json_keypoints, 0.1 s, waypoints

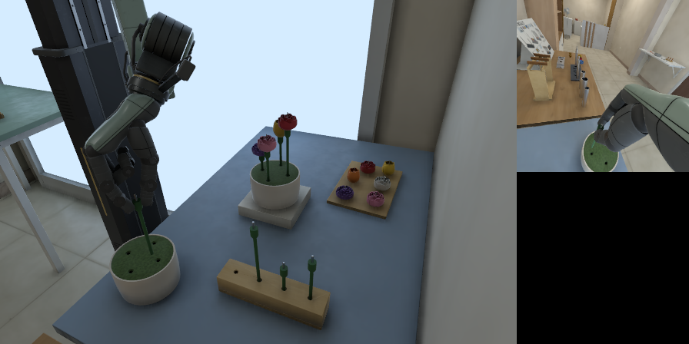R 434 -436 216, 27 -20 -94, -58 -81 0, 1, tips 19 42 148, 22 70 150, 8 55 75, -13 51 67. Camera 802 -736 525, -37 76 -53, 91 41 -5
{"arm": {"points": [400.9, -412.2, 328.8, 439.6, -427.8, 215.8, 427.5, -444.5, 215.8], "thumb": [19.5, 42.5, 148.2], "index": [21.8, 69.7, 150.0], "middle": [8.1, 54.5, 75.5], "ring": [-13.3, 50.7, 67.4]}}

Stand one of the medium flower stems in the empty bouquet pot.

{"arm": {"points": [361.3, -430.4, 324.2, 399.6, -446.9, 211.2, 387.6, -463.0, 211.3], "thumb": [21.2, 53.9, 144.8], "index": [23.5, 58.6, 146.5], "middle": [8.1, 54.5, 75.3], "ring": [-13.2, 50.7, 67.3]}}
